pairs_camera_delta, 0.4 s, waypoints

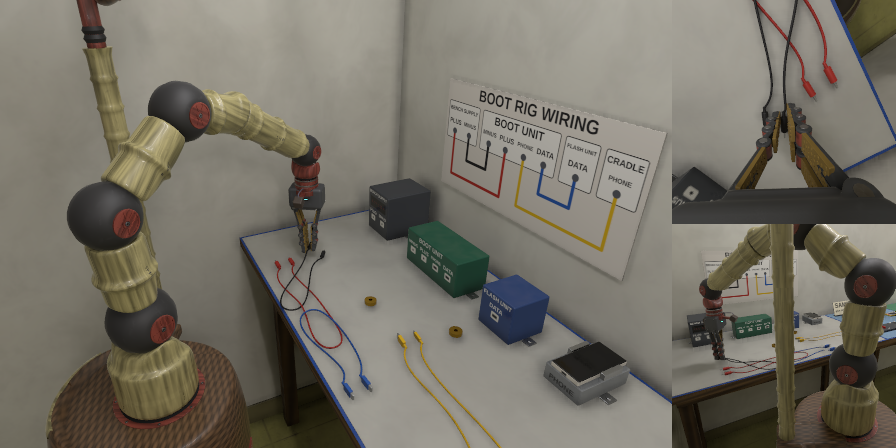R -76 56 1353, 2 89 46, -99 -6 16, 10. Base. Camera 1529, -2 -89 -45

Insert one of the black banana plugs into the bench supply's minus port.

position x=+81 y=-24 z=-22 rotation rx=+0.1 ry=+10.3 rz=+5.5 grip=-10 | base forward=+0 left=+0 turn_left=+0.0
